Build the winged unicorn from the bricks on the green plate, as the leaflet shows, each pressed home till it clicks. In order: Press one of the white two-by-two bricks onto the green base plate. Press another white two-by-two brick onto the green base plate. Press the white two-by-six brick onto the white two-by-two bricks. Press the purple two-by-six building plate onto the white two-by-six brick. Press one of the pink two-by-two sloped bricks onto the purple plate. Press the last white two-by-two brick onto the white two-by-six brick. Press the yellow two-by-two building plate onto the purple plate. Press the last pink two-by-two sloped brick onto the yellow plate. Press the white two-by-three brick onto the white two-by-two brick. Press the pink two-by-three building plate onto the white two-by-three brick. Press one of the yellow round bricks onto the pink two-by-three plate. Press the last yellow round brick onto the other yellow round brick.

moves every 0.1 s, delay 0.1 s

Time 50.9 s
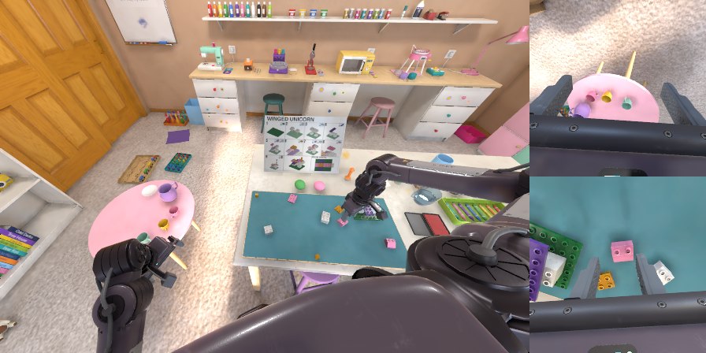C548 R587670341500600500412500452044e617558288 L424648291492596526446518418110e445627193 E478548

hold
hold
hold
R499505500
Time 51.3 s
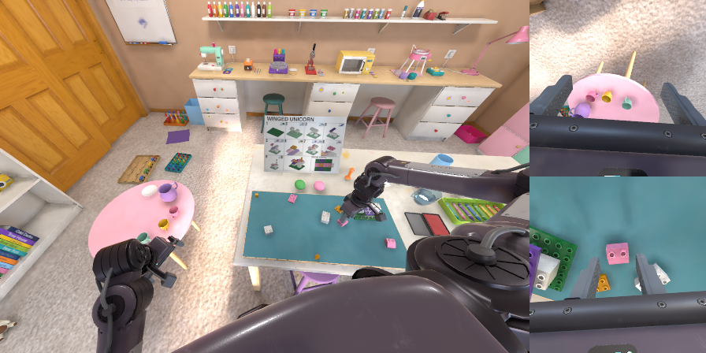C548 R586671340500600500412499452044e617558288 L424648291492596526446518418110e445627193 E478548

R498512501500499499500
R499517500
R500518499
R500513498
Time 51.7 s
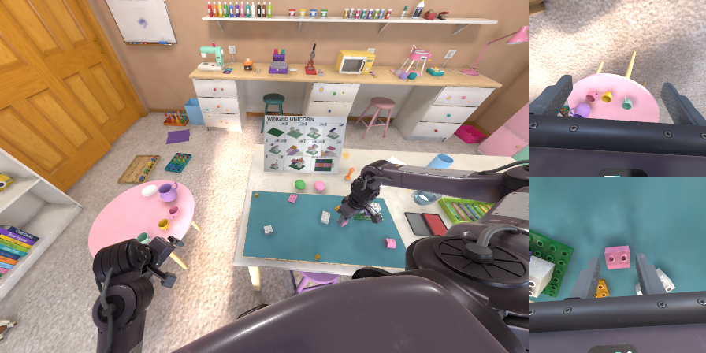C548 R586678340500600499413500451044e615561291 L424648291492596526446518418110e445627193 E478548

R499507499501500500460
R499502499501500500460
R500500499500500500460
R500499499
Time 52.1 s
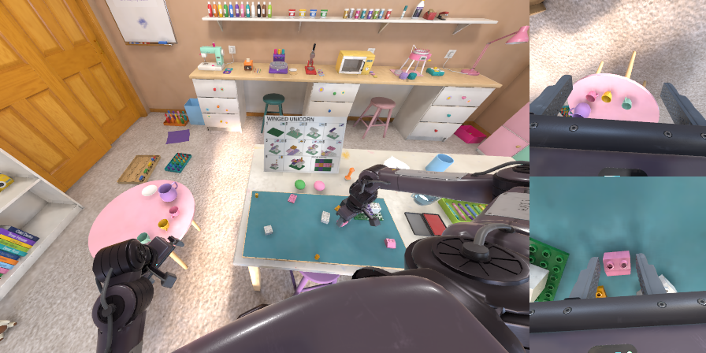C548 R586680340500600500413500451044e615562292 L424648291492596526446518418110e445627193 E478548

hold
R499499499500500500469
R500498499
R500493499
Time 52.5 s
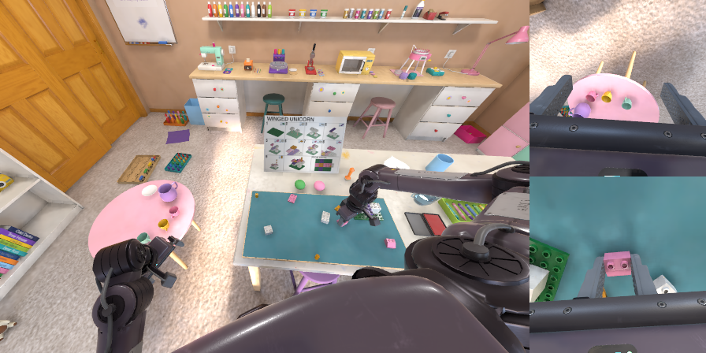C548 R586680340500600500413500451031e615562292 L424648291492596526446518418110e445627193 E478548

R500486499
R502477501500496500500
R506471505500490500500
R515469511500479500500
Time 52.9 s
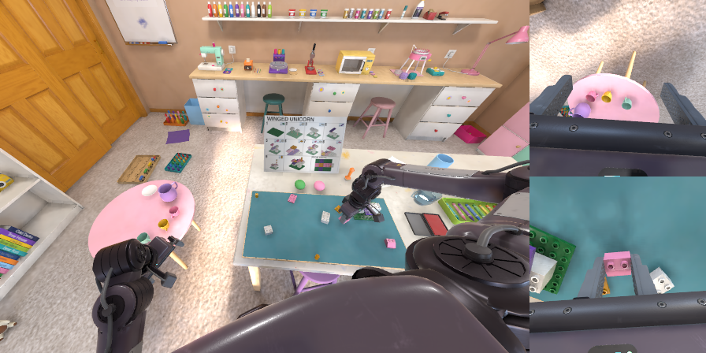C548 R587673341500600500415500447031e616560290 L424648291492596526446518418110e445627193 E478548

R521472516500469500500
R525478519500463500500
R527485521500461500500
R526492520500463500500
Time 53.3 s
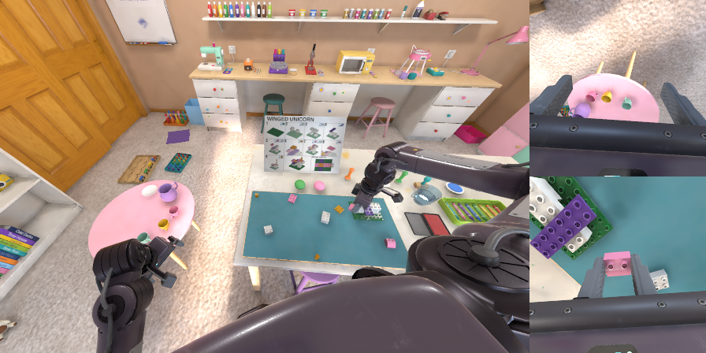C548 R598662350500600500455499411031e617557288 L424648291492596526446518418110e445627193 E478548

R522497517501468500500
R516504512501475500500
R512508509500481499500
R506508504500490499500
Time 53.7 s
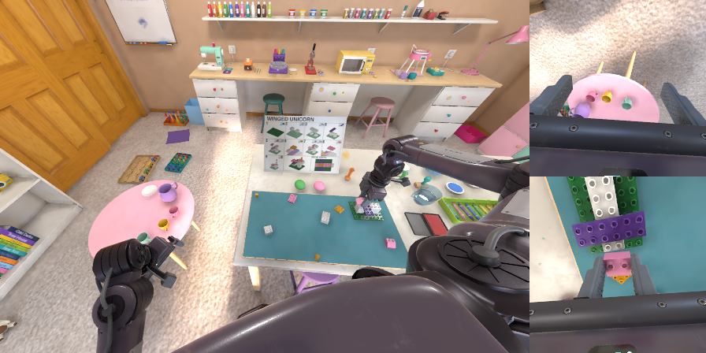C548 R605662356499600500490500401031e616558290 L424648291492596526446518418110e445627193 E478548

R502506500
R500503498
hold
R499499499
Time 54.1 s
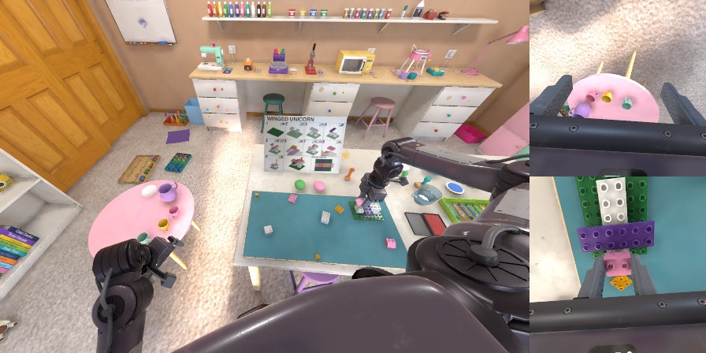C548 R607665357500600500495500400031e614560292 L424648291492596526446518418110e445627193 E478548

hold
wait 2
R499502498500499500500
R499505498
R500505498
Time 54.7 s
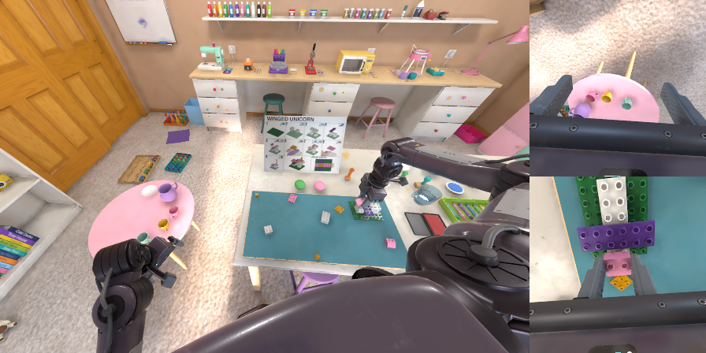C548 R606665357500600500496500400031e614560292 L424648291492596526446518418110e445627193 E478548

R500503499
hold
hold
R499500498
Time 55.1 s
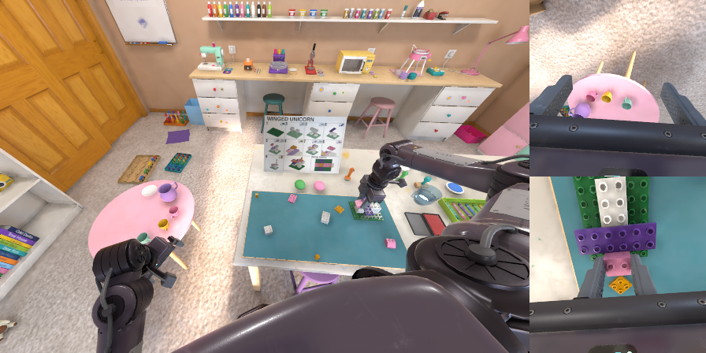C548 R606667357500600500496500400031e614561293 L424648291492596526446518418110e445627193 E478548

R500501498
R500501499
hold
hold
R499502499
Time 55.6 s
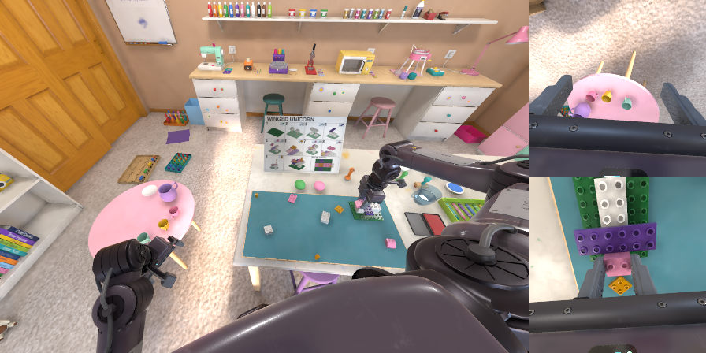C548 R607668357500600500496500400031e614561293 L424648291492596526446518418110e445627193 E478548

R499505499
R499507499
R499506499
R500507499
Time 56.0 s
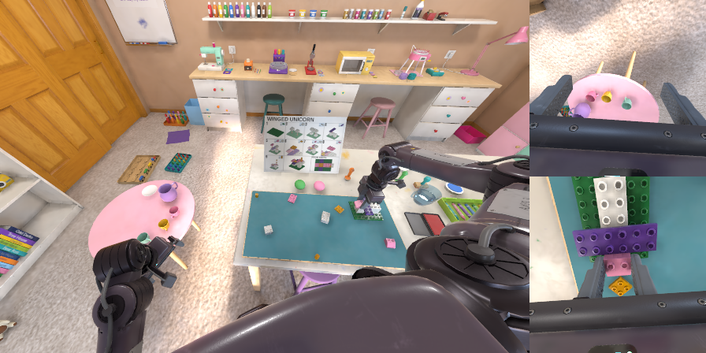C548 R607669358500600500496500400031e614562294 L424648291493596527446518418110e446627194 E478548

R500506499
R500503499
R500501499
R500500499
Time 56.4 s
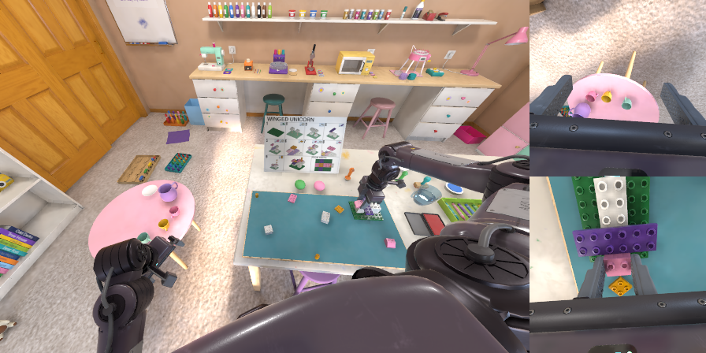C548 R607669357500600500496500400031e614562294 L424648291492596526446518418110e445627194 E478548

hold
hold
R499500498500500500514
hold
hold
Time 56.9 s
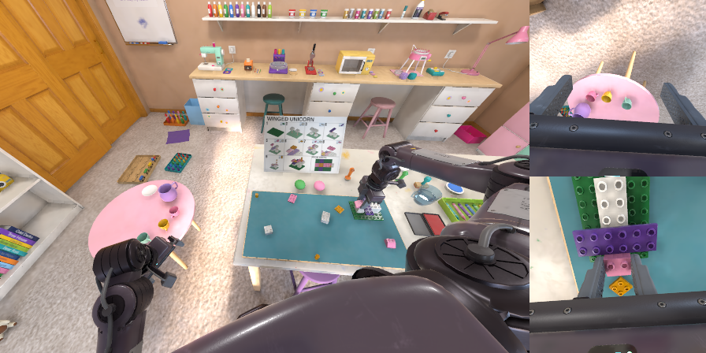C548 R607669357500600500496500400031e614562294 L424648291492596526446518418110e445627193 E478548

hold
R500497499
R500491499
R498485499
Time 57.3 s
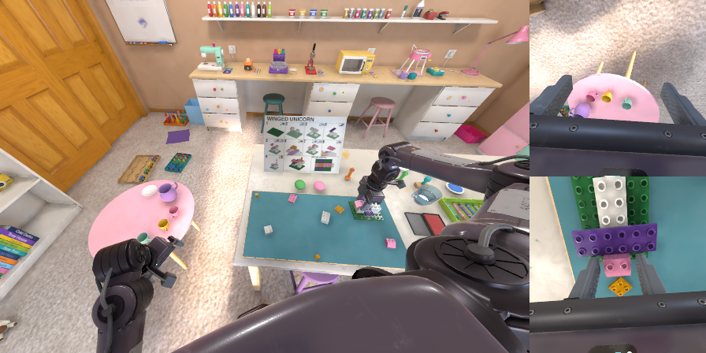C548 R607669357500600499496499400045e613561293 L424648291492596526446518418110e445627193 E478548

R490480496501499500500
R480478493500498500500
R464482491500496500500
R450490488500495500500
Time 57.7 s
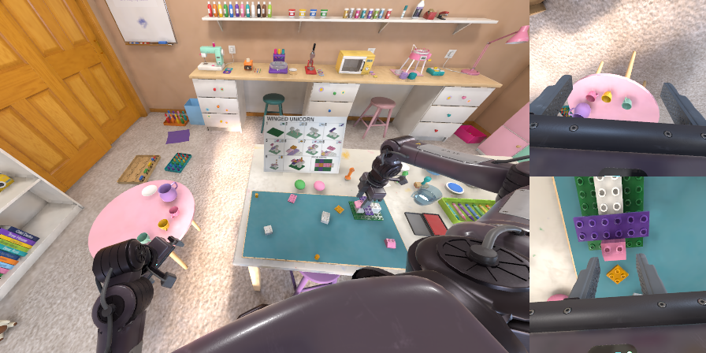C548 R600660355500600500498500400045e615558290 L424648291492596526446518418110e445627193 E478548

R442496485500495500500 L499500499
R439499484500495500500
R438501484500495500500
R438503484500495500500
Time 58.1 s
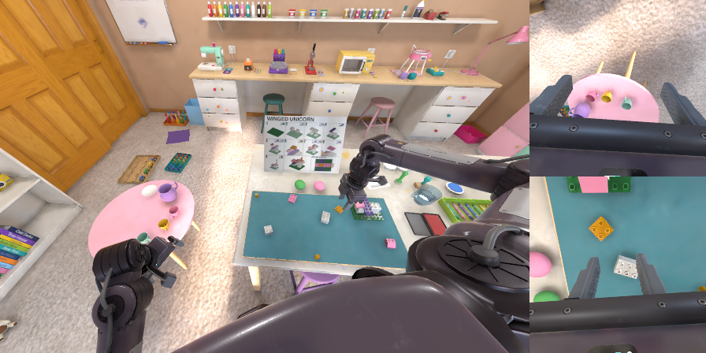C548 R575659349500600500506500400045e613561295 L424648291492596526446518418110e445627193 E478548

R438504484500495500500
R439505483500495500500e477514526
R439506484500495501500
R439507485500495500500
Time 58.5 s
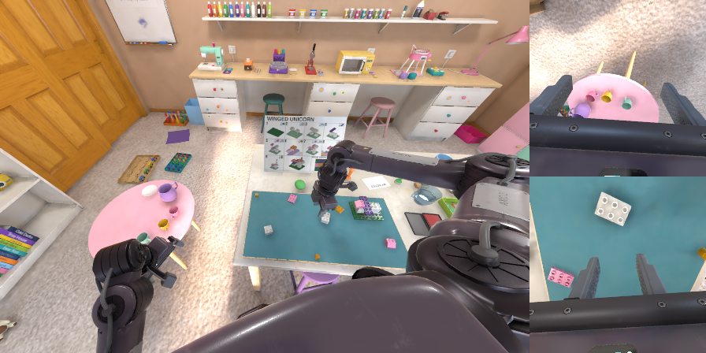C548 R552661343500600500513500401045e606566302 L424648291492596526446518418110e445627193 E478548

R438509484499495500500
R439509484500496500500e458513528
R444510485500497500500e457509525
R451510487500497500500e458504522
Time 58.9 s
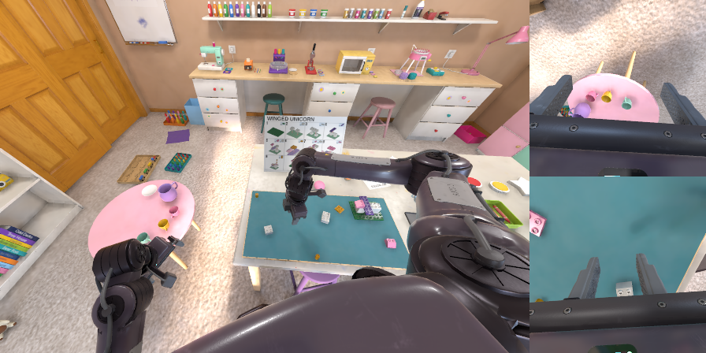C548 R522665336500600500521500402045e586574317 L424648290492596526446518418110e445627193 E478548

R460509489e465504516
R470507492501499501500e472505510
R480506494
R488503496
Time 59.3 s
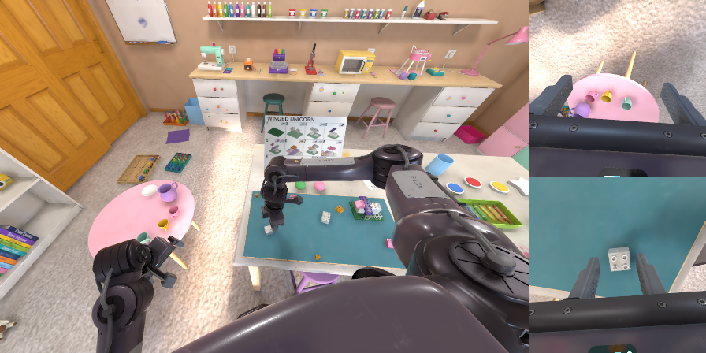C548 R506669332500600500523500403045e574576322 L425648290493596526446518418110e446627193 E478548

R495501497
R499500499
hold
hold
hold
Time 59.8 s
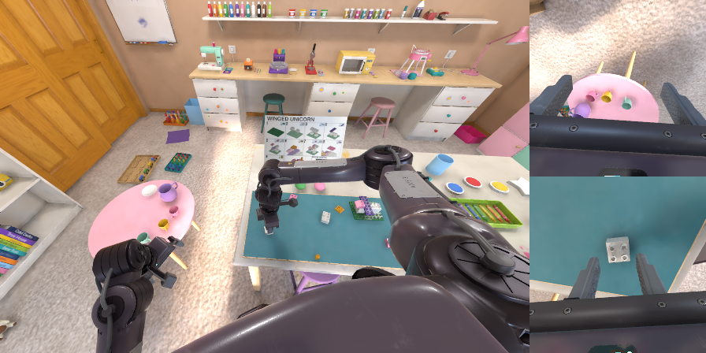C548 R504670331500600500523500403045e573576322 L425648290493596526446518418110e446627193 E478548

hold
hold
R501500499
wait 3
R500505499
R500512499500499500500
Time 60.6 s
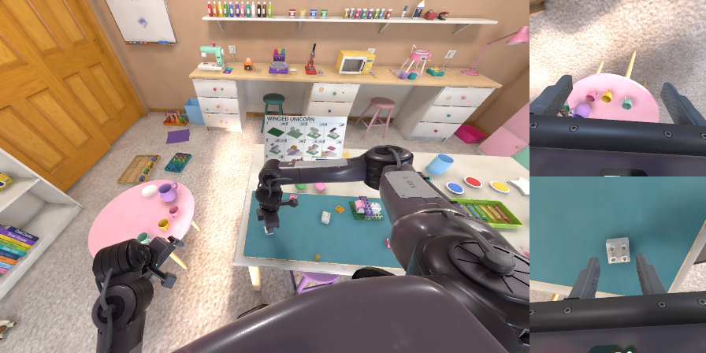C548 R504671331500600500523500403045e573577322 L425648290493596526446518418110e446627193 E478548

R500518499
R500520499
R500515499
R500507499500500500460
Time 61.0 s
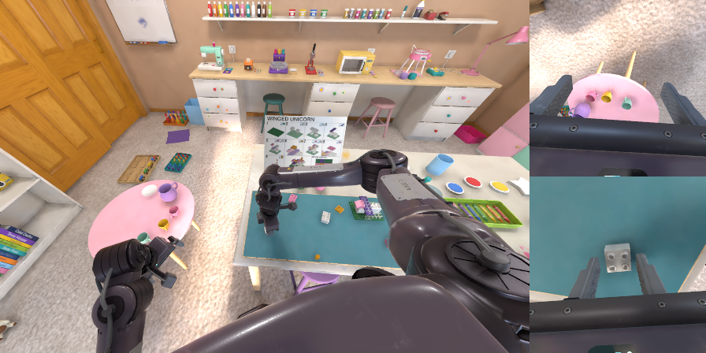C548 R504678331500600500524500403045e571580321 L425648290493596526446518418110e446627193 E478548

R500502499500500500460
R500500499500500500460
R500499499500500500460
hold
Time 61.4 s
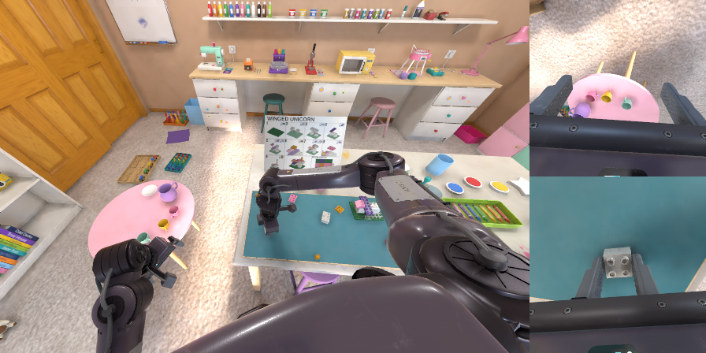C548 R504680331500600500524500403031e571581321 L425648290493596526446518418110e446627193 E478548

R500499499
R500498499
R500494499
R501487499
R507479500
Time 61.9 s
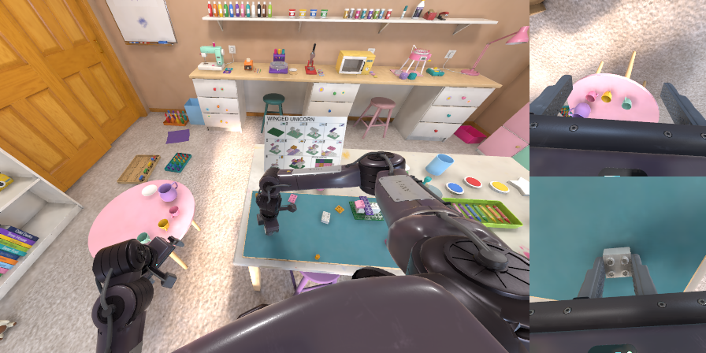C548 R504679331500600500524500403031e571580321 L425648290493596526446518418110e446627193 E478548

R515474502500501500500
R528473505500502500500
R541474508500503500500
R552477509500504500500
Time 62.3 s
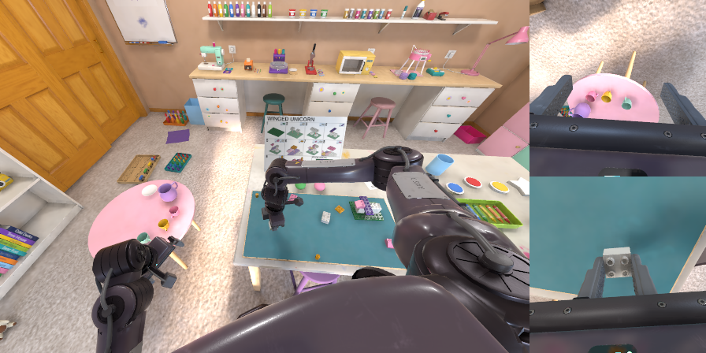C548 R511669333500600500522500403031e579575320 L425648290493596526446518418110e446627193 E478548

R557481510500504500500
R559485511500504499500
R560487511500504499500
R560489511500504500500
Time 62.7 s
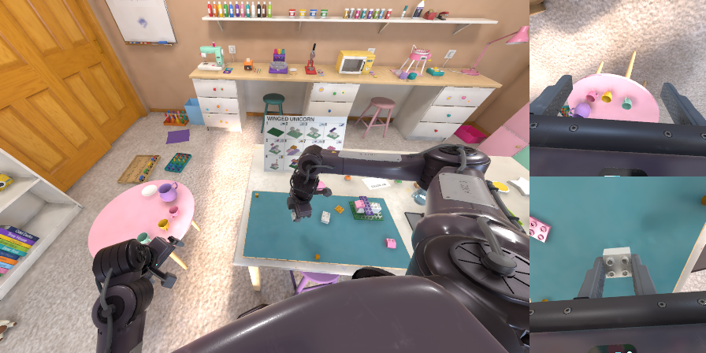C548 R538660338500600500516500401031e602565307 L424648290493596526446518418110e445627193 E478548

R560491511500504500500
R560493511500504500500
R560493511500504499500
R560494512500504499500
